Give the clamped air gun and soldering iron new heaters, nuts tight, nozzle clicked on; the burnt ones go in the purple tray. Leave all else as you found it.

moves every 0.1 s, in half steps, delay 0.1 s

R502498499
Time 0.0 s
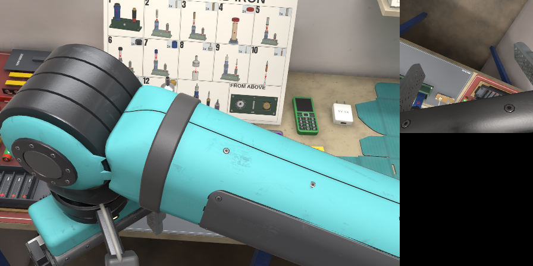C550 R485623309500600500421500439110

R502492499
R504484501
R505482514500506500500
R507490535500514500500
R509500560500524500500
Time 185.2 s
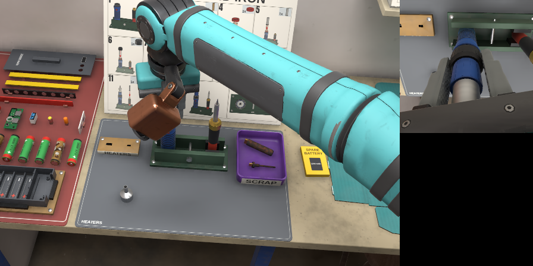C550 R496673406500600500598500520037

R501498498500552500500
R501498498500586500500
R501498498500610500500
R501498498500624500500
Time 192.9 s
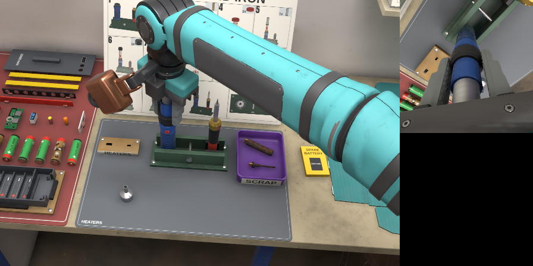C550 R496673406500600500572500431036

R501496498500630500500
R501496498500630500500
R501496498501630498500
R500496500501630498500
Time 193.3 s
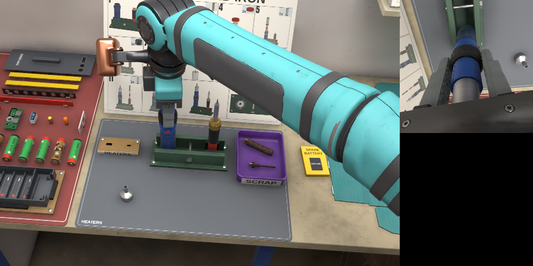C550 R496673406500600500499500400036

R500496500501630498500
R500496500500630500500
R500496500500630500500
R500496500500630500500
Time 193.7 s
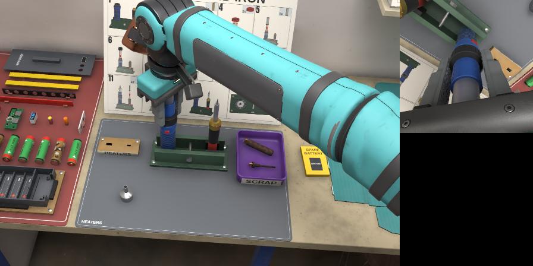C550 R496673406500600500426500433036

R500496500501630498500
R500496500501630498500
R500496500500628500500
R500496500500628500500
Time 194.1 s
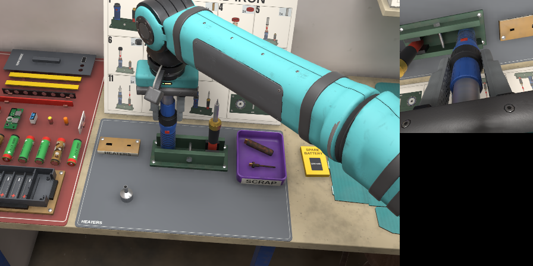C550 R496673406500600500400500510036

R502496501501630498500
R502494501501630498500
R502494501500630500500
R502494499500630500500
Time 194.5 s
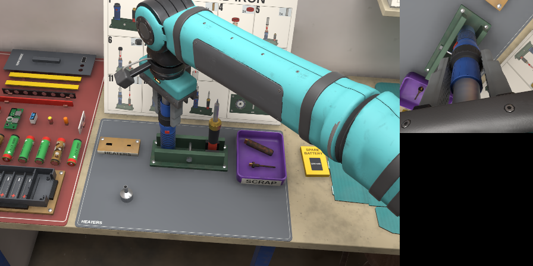C550 R496673406500600500439500579036

R502494499500630500500
R502494499498630499500
R502494499498620499500
R502494499498602499500
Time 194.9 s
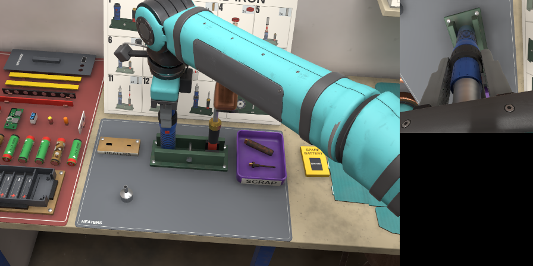C550 R496674406500600500517500599036

R502494499498572499500
R502494499498538499500
R501494498498514499500
hold
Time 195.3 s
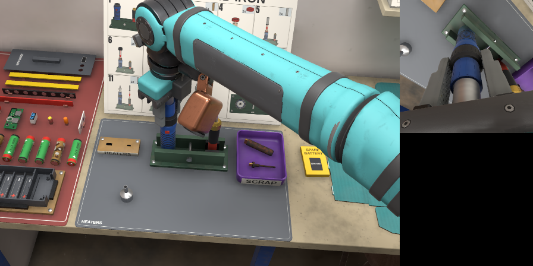C550 R496674406500600500563500578036

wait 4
R501492498
hold
hold
R501492496500500500514
hold
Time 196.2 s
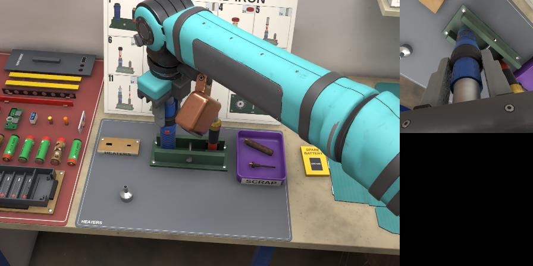C550 R496674406500600500564500577036

hold
hold
R502500501498482499500
R502498501500450500500
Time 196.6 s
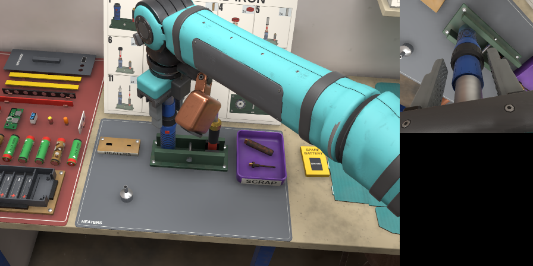C550 R496673406500600500563500577050

R501498498499416502500
R501498498499390502500
R501498498500378500500
R502498499500372500500
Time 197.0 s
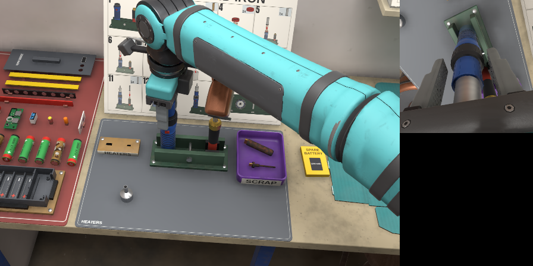C550 R496673406500600499514501599050

R502498499502370501500
R502496499502370501500
R501496498502370501500
R501496498500370500500
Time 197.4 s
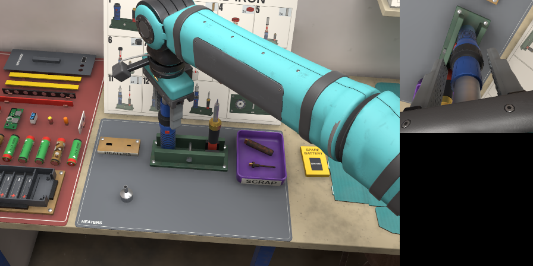C550 R496673406500600500437500578050

R501498498500370500500
R502498501500370500500
R502498499501370502500
R502498499501370502500
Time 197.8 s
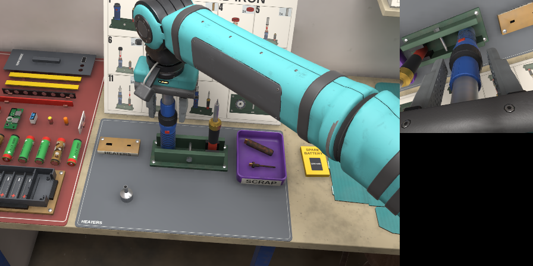C550 R496673406501600499400501507050

R502498499501370502500
R501496498500372500500
R501498498500372500500
R501498498500370500500
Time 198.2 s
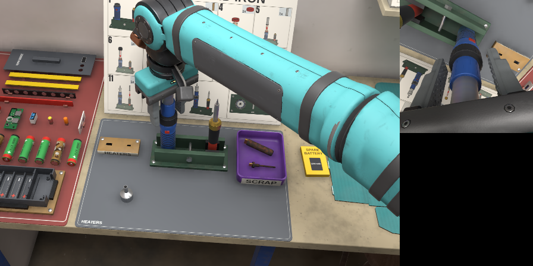C550 R496673406501600500427501431050

R502498501499370502500
R502496501499370502500
R502496501499370502500
R501498498500370500500
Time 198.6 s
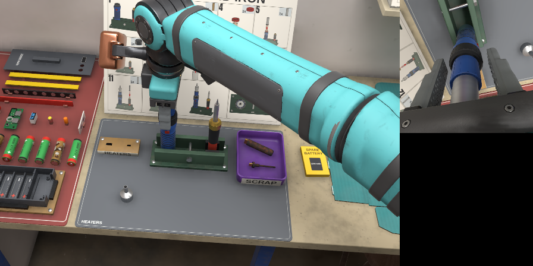C550 R496673406500600500501500400050

R501498498500370500500
R501498498498372499500
R502496499498372499500
R502498499498370499500
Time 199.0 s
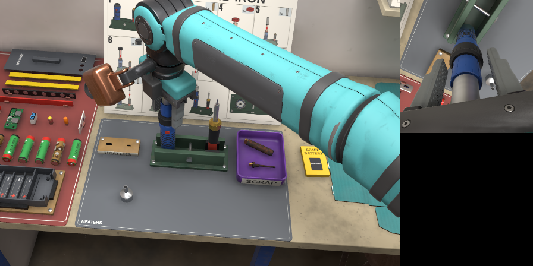C550 R496673406500600500574500433050

R502498499500376500500
R501498498500390500500
R501496498500418500500
R501496498498454499500
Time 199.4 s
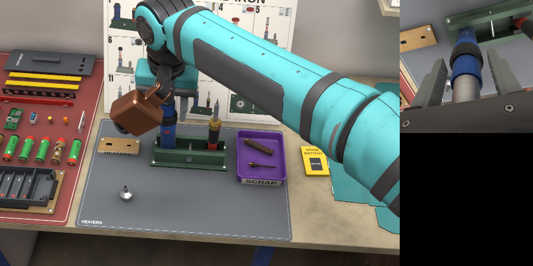C550 R496673406500600501600500502050

hold
hold
R502498501500502500477
hold
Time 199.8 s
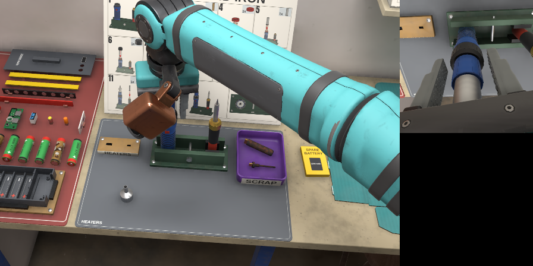C550 R496673406500600500599500515050

hold
hold
R501498498502516501500
R501498498502542501500
R501498498500574500500
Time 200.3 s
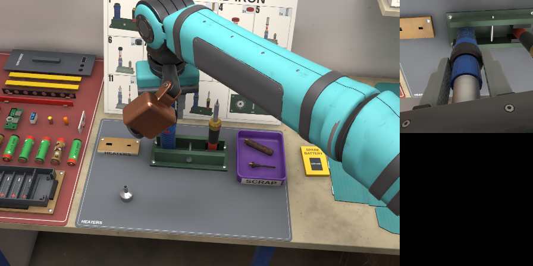C550 R496673406500600500599500512037

R501498498500602500500
R501498498500620500500
R501498498500628500500
R501498498500630500500
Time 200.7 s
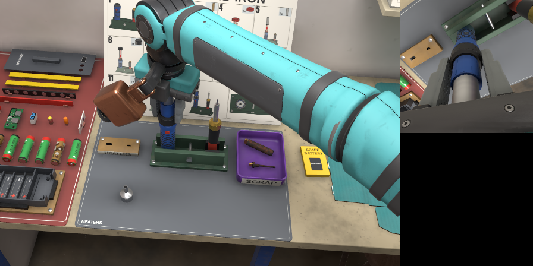C550 R496673406500600500590500456037

R501498498500630500500
R501498498500630500500
R501498498500630500500
R501498498500630500500
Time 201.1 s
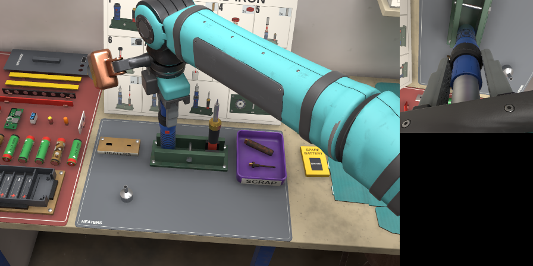C550 R496673406500600500529500404037

R501498498501630498500
R501498498501628498500
R501498498500628500500
R501496496500630500500
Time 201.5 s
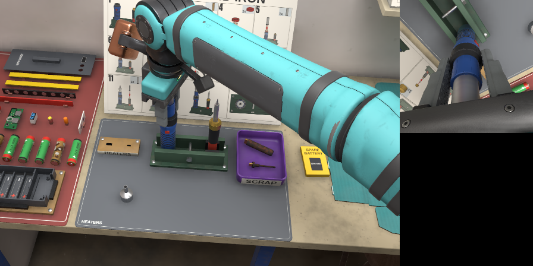C550 R496673406500600500449500414037

R501496496500630500500
R501496496500630500500
R501496496501630498500
R501496496501630498500
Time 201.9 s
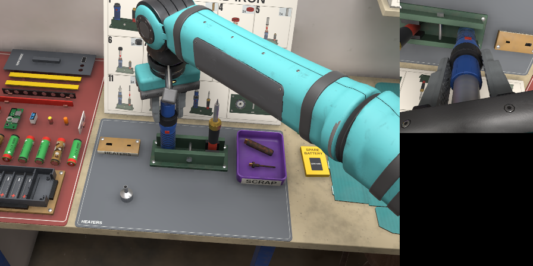C550 R496673406500600500402500479037

R501496496500630500500
R501496496498630499500
R499496496498630499500
R499496496498630499500
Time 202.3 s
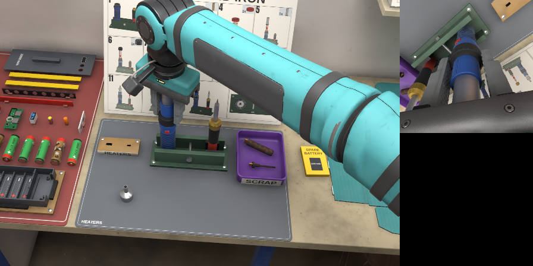C550 R496673406500600500418500557037

R501496498500632500500
R502496499500632500500
R502496499498634499500
R503496497498624499500
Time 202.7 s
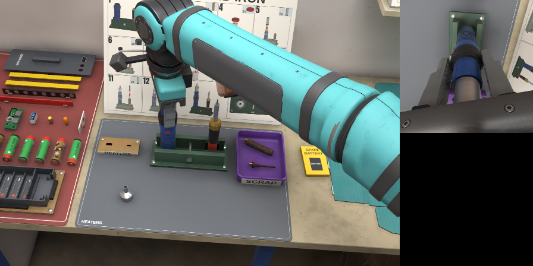C550 R496673406500600501485499599038

R503498497498606499500
R503498497500576500500
R501498498498540499500
hold
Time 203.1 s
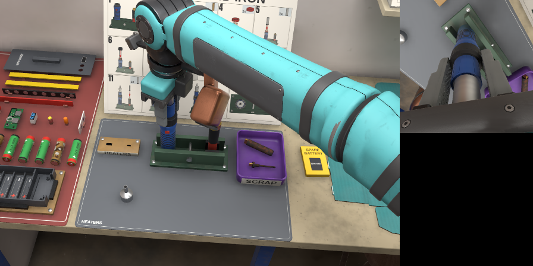C550 R496673406500600500550500587037

hold
hold
R501498498499504502514
hold
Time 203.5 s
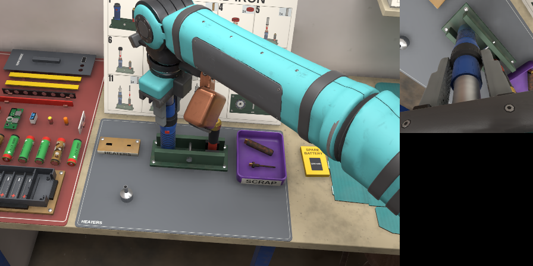C550 R496673406501600500554500584036

hold
hold
R501488498
R501474498502500501500
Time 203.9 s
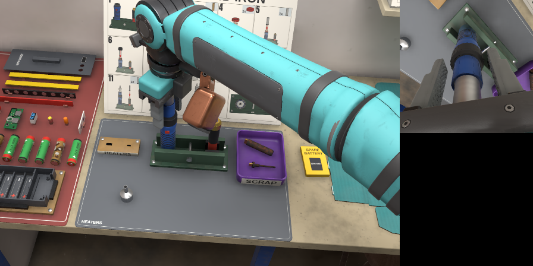C550 R496673406500600499555501583050

R501448498502498501500
R501420498502496501500
R499396496500494500500
R496380491500494500500
